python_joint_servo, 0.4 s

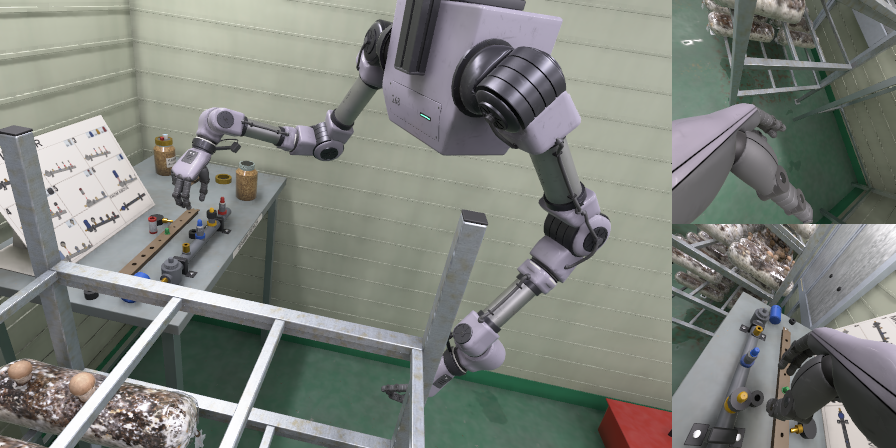R joints 6 29 101 52 -77 -37, 484 -352 996, 0 -1 -100, 73 69 -1, 44, tips 15 18 125, 23 76 125, 5 76 125, -11 40 66, -27 38 60. L joints -49 3 88 90 -21 0, 50 135 758, 29 -85 -44, -56 -52 64, 96, tips 15 12 123, 26 -105 124, 5 -106 125, -16 -106 122, -40 -102 103. Torso joints 788. Base. Camera 547 742 1546, -36 -80 -48, -93 34 13
right.servo_j([0.111, 0.508, 1.764, 0.910, -1.336, -0.652])
right.gripper.move(0.044)
right.move_thumb(0.015, 0.018, 0.125)
right.move_index(0.023, 0.076, 0.125)
right.move_middle(0.005, 0.076, 0.125)
right.move_ring(-0.011, 0.040, 0.066)
right.move_little(-0.027, 0.038, 0.060)
left.servo_j([-0.852, 0.053, 1.531, 1.563, -0.373, -0.003])
left.gripper.move(0.096)
left.move_thumb(0.015, 0.012, 0.123)
left.move_index(0.026, -0.105, 0.124)
left.move_middle(0.005, -0.106, 0.125)
left.move_ring(-0.016, -0.106, 0.122)
left.move_little(-0.040, -0.102, 0.103)
torso.move(0.788)
base.move(0.000, 0.000, 0.000)

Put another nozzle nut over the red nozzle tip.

right.servo_j([0.157, 0.438, 1.528, 0.942, -1.290, -0.941])
right.move_index(0.023, 0.077, 0.125)
right.move_little(-0.027, 0.038, 0.059)
left.servo_j([-0.852, 0.052, 1.530, 1.562, -0.374, -0.003])
